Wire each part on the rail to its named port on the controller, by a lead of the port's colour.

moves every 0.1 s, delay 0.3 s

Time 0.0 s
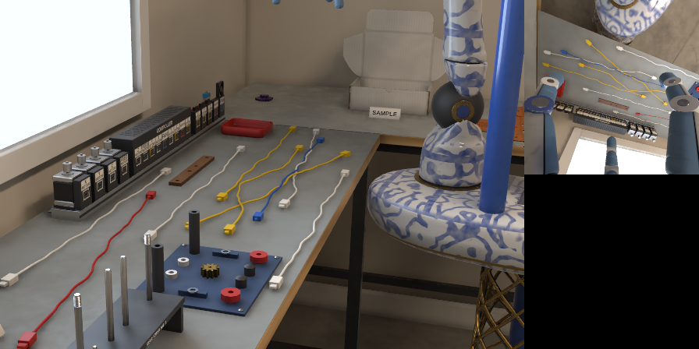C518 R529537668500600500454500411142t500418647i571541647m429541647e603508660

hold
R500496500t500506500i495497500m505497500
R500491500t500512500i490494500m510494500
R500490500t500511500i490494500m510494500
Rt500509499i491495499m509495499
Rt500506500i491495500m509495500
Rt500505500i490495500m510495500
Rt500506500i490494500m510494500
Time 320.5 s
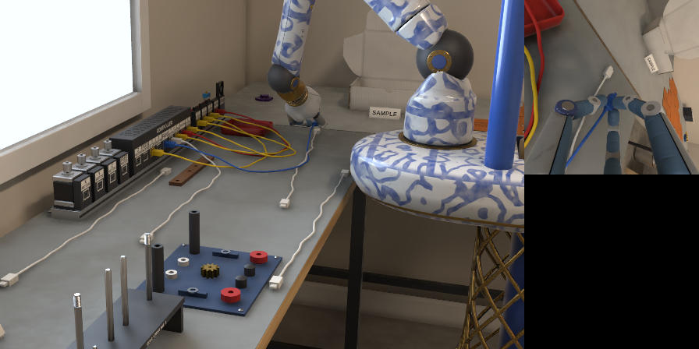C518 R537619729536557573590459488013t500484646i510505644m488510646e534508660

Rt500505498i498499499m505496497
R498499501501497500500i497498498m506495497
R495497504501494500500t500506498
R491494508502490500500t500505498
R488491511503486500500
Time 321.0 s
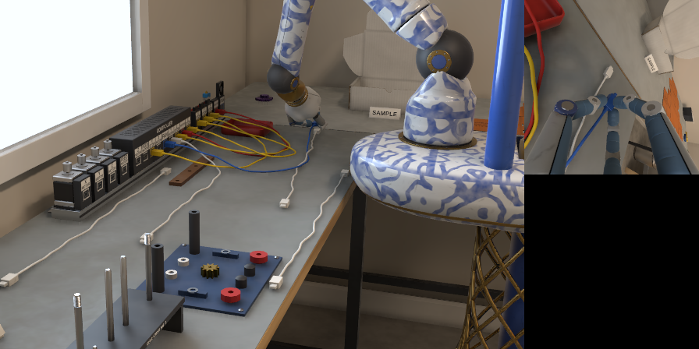C518 R537619729536557574590459488012t500484646i509505644m489510646e534508660

R486490512504482499500
R485490513504481499500
R485490514504481500500t500505498i499500500m505494497
R486490514503481501500
R485491514503481501500t500507497i497499499m507493496
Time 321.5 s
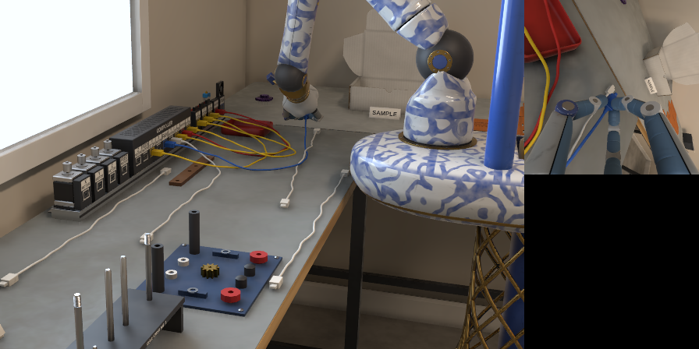C518 R529615735516553584590458510010t500485646i507504643m490511646e535506659

R485493515502480501500t500508497i496498498m509492495
R485496515501480501500t500509496i495497497m510491494
R485498515501480501500t500510495i495497497m511489493
R485499516501480501500t500511494i494497496m512488491
R484499516500480500500
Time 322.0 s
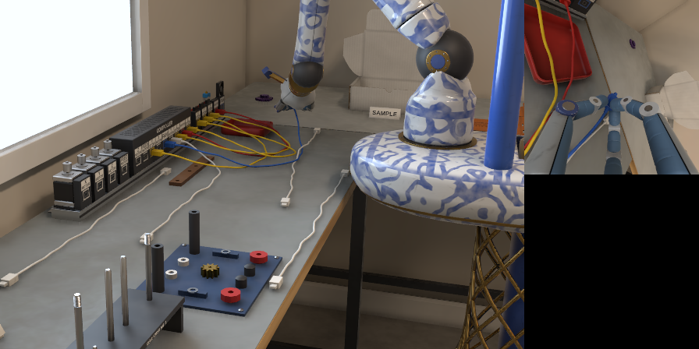C518 R521611743486549586582458538007t500485646i505503642m491511645e540503664

R484500516499480500500i496498497
R484499517500480501500i496498498m512487492
R484500517500480501500
R483500518499480501500
R480500520499480500500
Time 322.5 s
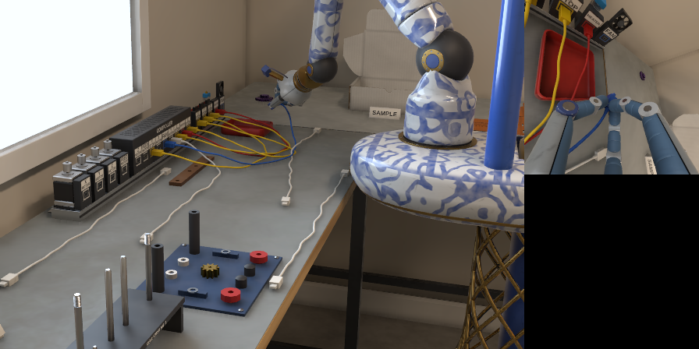C518 R513611750460549577567458562006t500486645i504502641m491511645e546504672

R477501523498480500500
R473503526498480499500
R471505528498480498500i496499498m511486491
R473507525498480497500
R477509520498480497500e511528527
